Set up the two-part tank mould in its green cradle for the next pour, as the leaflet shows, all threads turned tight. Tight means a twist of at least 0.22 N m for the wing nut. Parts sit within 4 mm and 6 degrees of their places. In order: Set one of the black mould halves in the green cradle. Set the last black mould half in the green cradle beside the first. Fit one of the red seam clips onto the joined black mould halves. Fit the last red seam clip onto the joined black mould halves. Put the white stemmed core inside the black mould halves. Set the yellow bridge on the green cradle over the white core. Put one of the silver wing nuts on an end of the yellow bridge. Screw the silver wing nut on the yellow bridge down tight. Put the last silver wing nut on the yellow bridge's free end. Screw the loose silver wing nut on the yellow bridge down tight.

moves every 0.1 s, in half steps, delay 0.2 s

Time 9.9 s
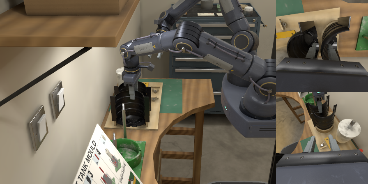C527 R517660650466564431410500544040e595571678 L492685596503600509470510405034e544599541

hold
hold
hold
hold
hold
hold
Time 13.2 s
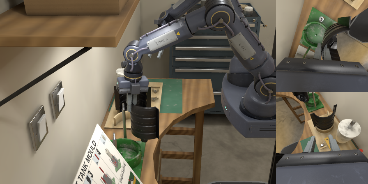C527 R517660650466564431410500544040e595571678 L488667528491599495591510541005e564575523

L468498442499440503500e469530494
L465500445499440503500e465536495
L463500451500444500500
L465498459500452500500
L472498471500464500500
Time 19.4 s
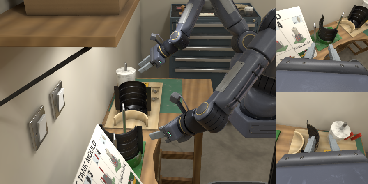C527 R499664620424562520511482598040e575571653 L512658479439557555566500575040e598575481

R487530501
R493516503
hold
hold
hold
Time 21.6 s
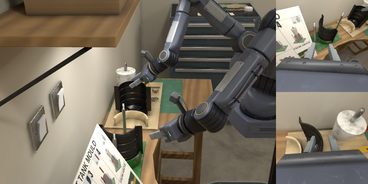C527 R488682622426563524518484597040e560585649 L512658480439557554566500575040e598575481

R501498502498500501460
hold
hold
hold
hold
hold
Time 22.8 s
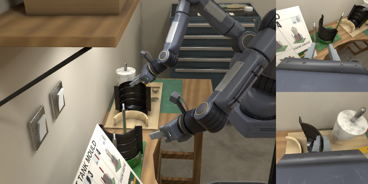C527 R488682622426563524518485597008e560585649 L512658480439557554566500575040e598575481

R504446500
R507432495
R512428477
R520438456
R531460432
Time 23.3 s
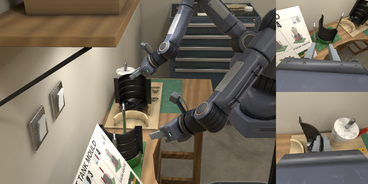C527 R489668620426563524518485597008e568577650 L512658480439557554566500575040e598575481

R540482415
R546494404
R547498401
R547500401
R546500399500500500500
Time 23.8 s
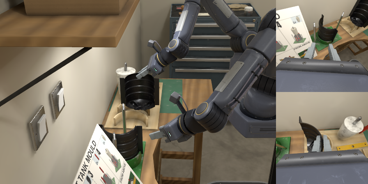C527 R499663597426563524518484597008e567575637 L512658480439557554566500575040e598575481

R541500399
R536498397
R530500398
R520500400
R510502402
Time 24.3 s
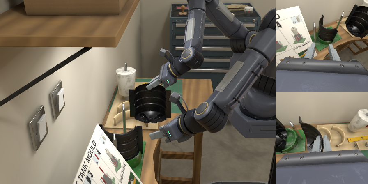C527 R509663566426563525519484597008e565580616 L512658480439557554566500575040e598575481

R500502404
R481502417
R463502431
R443502455
R430502478
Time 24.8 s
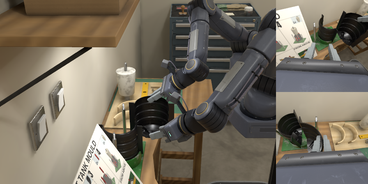C527 R505664544426563525519484597008e564591598 L512658480439557554566500575040e599575481

R425500498
R423500507
R424500511
R434500509
R451498508
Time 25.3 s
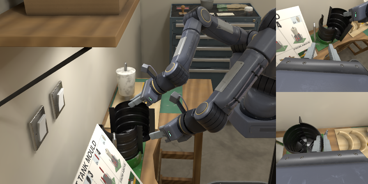C527 R485666542426563524519484597008e559601595 L512658480439557554566500575040e599575481

R470498506
R488498503
hold
hold
hold
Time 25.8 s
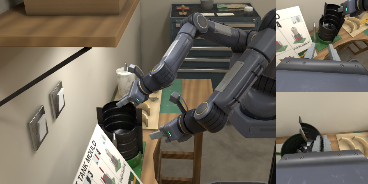C527 R477666543426563524518484597008e557605594 L512658480439557554566500575040e599575481

R502508499500500500500
R501522493502500499500
R500532489504500498500
R502534490
R503528492503498501500
R502520495
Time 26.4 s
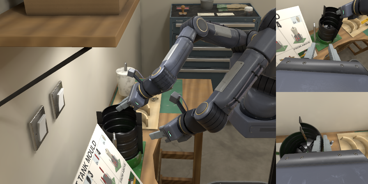C527 R477671541427563526518482597008e557610591 L512658480439557554566500575040e599575481

R501516497500500500500
R501516497
R503514497
R502512499
R502510506
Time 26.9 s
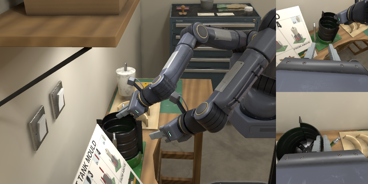C527 R477677539426563526518481597008e557614589 L512658480439557554566500575040e599575481

R503512507
R503510507
R502510506
R503508503
R503504501498502501500
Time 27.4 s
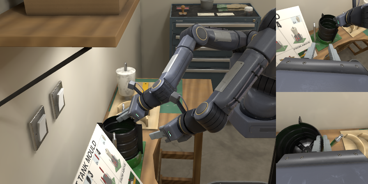C527 R477681540426563525518482597008e556615589 L512658480439557554566500575040e599575481

R503504501
R503506501
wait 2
R503498501
R503488501
R503470501
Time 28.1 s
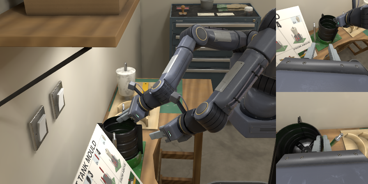C527 R477681540426563525518483597008e556616589 L512658480439557554566500575040e598575481

R503454501498500501500
R503446503
R502446506
R502454510
R505464515502500499500
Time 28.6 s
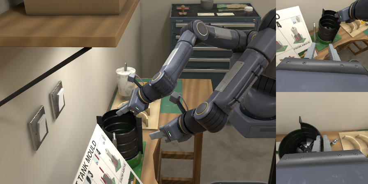C527 R477669540426563525518483597008e557610591 L512658480439557554566500575040e599575481

R505476517
R505488515
R502496510501500502500
hold
hold
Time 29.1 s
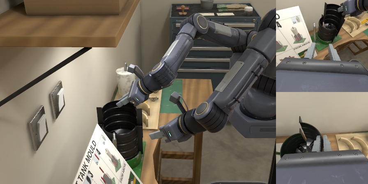C527 R477665543426562526518482597008e557605594 L512658480439557554566500575040e599575481

hold
hold
R503502501
R502506499
R501508497
R503510497
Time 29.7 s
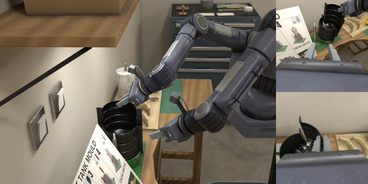C527 R477666543426562526518482597008e557606594 L512658480439557554566500575040e599575481

R504510498
R502508499
R502508499
R502508499
R503508497502500499500
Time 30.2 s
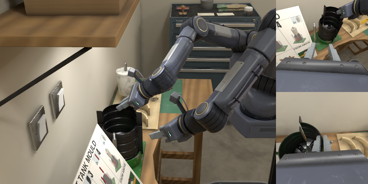C527 R477669542426562526518482597008e557608592 L512658480439557554566500575040e599575481

R503508497
R504510498
R502508499
R502508499
R502508499
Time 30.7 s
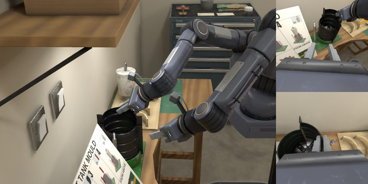C527 R477672541426562526518481596008e557611591 L512658480439557554566500575040e599575481

R502508499500500500500
R502508499
R502508499
R502508499
R502510499
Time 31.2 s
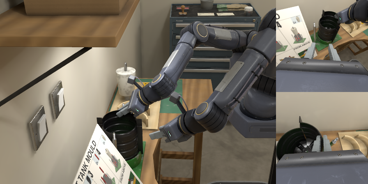C527 R477675540427562526518480596008e557613589 L512658480439557554566500575040e599575481

R502510499
R502508499
R502508499
R502508504
R503508507
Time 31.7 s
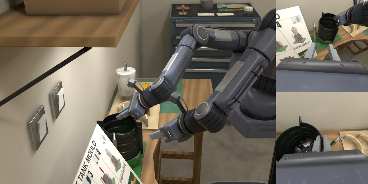C527 R477678539426562526518480596008e557615588 L512658480439557554566500575040e599575481

R503510507
R502510506
R502508506
R503504503
R503502503498502501500
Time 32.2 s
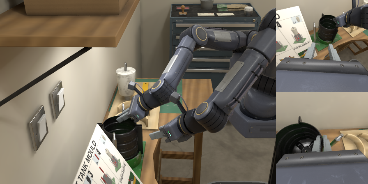C527 R477681540426563526518481597008e556616589 L512658480439557554566500575040e599575481

R503502503
R502500504498500501500
hold
R501500502
hold
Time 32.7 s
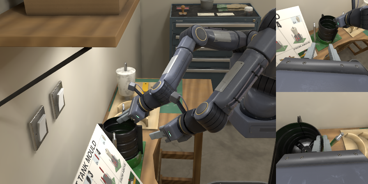C527 R477682540426563525518482597008e556616589 L512658480439557554566500575040e599575481

hold
R503500501500500500516
hold
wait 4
R505490502
R509480500
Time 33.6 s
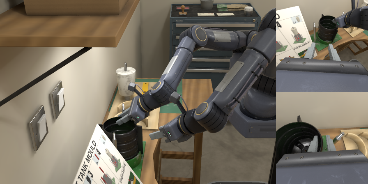C527 R477682540427563525518482597024e556616589 L512658480439557554566500575040e599575481

R519462498
R530442498
R536432508498500501514
R539438529
R535456557496500502500
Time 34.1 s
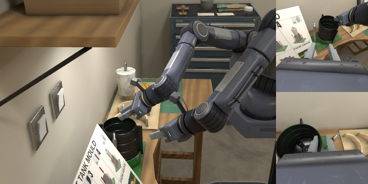C527 R482673539426563525518482597024e558607592 L512658480439557555566500575040e599575481

R531476580495498504500
R526494595495498504500
R524504601496498502500
R524508601496498502500
R526508604496498502500
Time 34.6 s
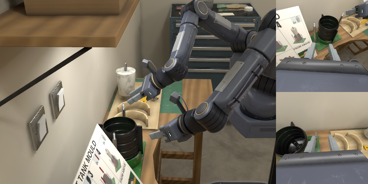C527 R490666560424561521516487598038e559589611 L512658480439557555566500575040e599575481

R525508607494498502500
R524508605494498502500
R524508601496498502500
R523508603497500503500
R523508603495500504500
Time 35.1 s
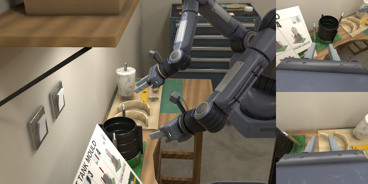C527 R496668585422561517514491599038e563579632 L512658480439557555566500575040e598575481

R523508603494498502500
R525508603494498502500
R523508603497498503500
R519510605497498503500
R514512603496498502500
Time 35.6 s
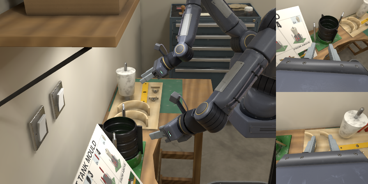C527 R503671616420558513513496599038e571574651 L512658480439557555566500575040e598575481

R510514604496498502500
R505516602496498502500
R496520602
R488524603499500503500
R482524599499500503500
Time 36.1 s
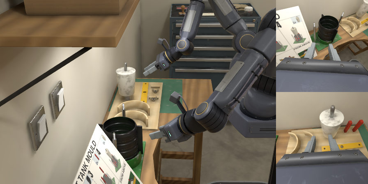C527 R504675643419558510511499599038e579575669 L512658480439557555566500575040e598575481

R477526597
R470528592
R463532586e494538542
R459534570e486540532
R456536554e479544527
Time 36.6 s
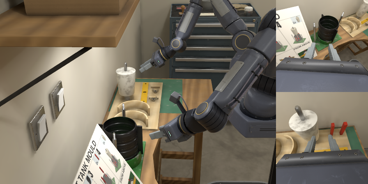C527 R497683669418557509511500599038e581583683 L512658480439557554566500575040e598575481

R464528533e479538516
R474518516e482524508
R485510506e488514503
Re494506501
hold
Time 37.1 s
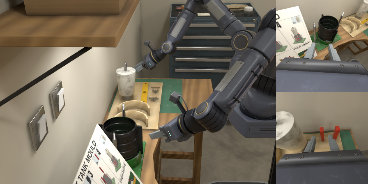C527 R488690677419557509511500599038e577591687 L512658480439557554566500575040e598575481

hold
hold
hold
R494504502
R486510502
R473518503
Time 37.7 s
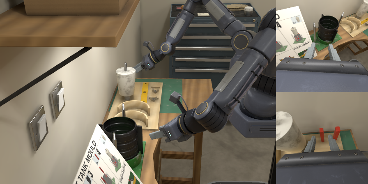C527 R487691677418557509511500599038e576592687 L512658480439557554566500575040e598575481

R463524505
R463524505
R471520504
R484512503500498500500
R492506501
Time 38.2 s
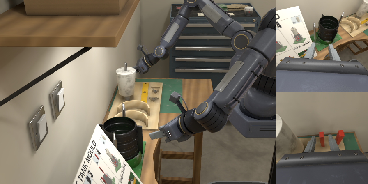C527 R478697678418557509511500599038e570599687 L512658480439557554566500575040e598575481

hold
R500500500
R501498502500500500462
hold
R503498501
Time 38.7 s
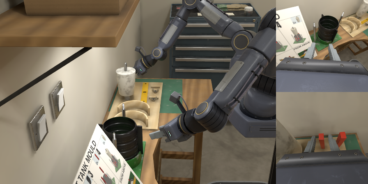C527 R477697679419557509510500599038e569601687 L512658480439557554566500575040e598575481

hold
hold
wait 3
R503488501
R502474499
R509452496e514458481
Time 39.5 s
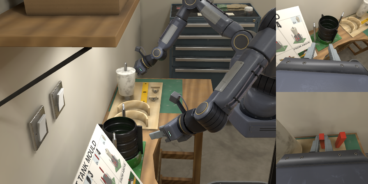C527 R477697678419557509510500599014e570600687 L512658480439557554566500575040e598575481

R520440491e523444477
R543436484
R562440473500502500500
R578448464
R583454455
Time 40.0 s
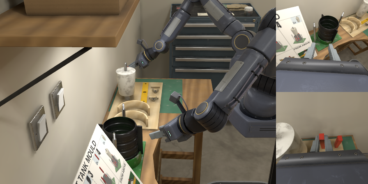C527 R483684676419557509511500599014e578585682 L512658480439557554566500575040e598575481

R581458445
R572460434
R555466420
R540470406
R523474398
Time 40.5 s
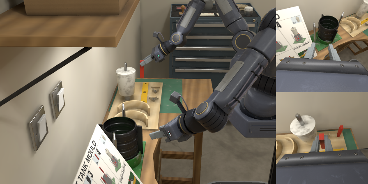C527 R505671658419557510511500599014e589572674 L512658480439557554566500575040e598575481

R515478393e479484442
R508480394
R507480395
R506482393498500501500
R505482395
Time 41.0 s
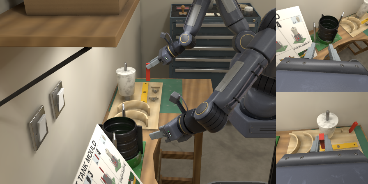C527 R508665630419557510511499599014e584568659 L512658480439557554566500575040e598575481

R505482395
R506480393
R505480395
R505480395
R504482394
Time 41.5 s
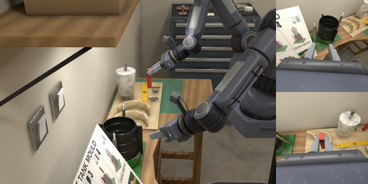C527 R509661604419557510512500599014e577568643 L512658480439557554566500575040e598575481

R505482395
R504482398
R504482398
R499484402
R496484406
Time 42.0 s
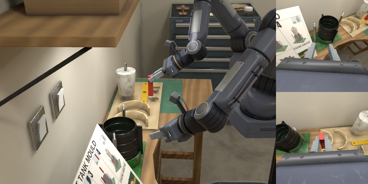C527 R509657575419557510512500599014e571572625 L512658480439557554566500575040e598575481

R495486408
R492488412
R489490420
R490490428
R492492447
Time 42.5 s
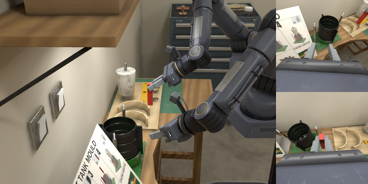C527 R507653547419557510512500599014e569580607 L512658480439557554566500575040e599575481

R495496467
R498496486
hold
hold
hold
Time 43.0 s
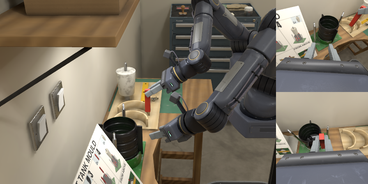C527 R505653538419557509511500599014e569583601 L512658480439557554566500575040e599575481

R499498492
R494500481
R489500464
R483500451500500500500
R480502443
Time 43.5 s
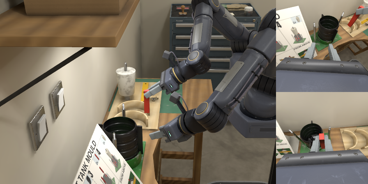C527 R503653534419557509511500599014e568586598 L512658480439557554566500575040e599575481

R481506447500500500500
R486510458
R490514472
R496516486
R501518497
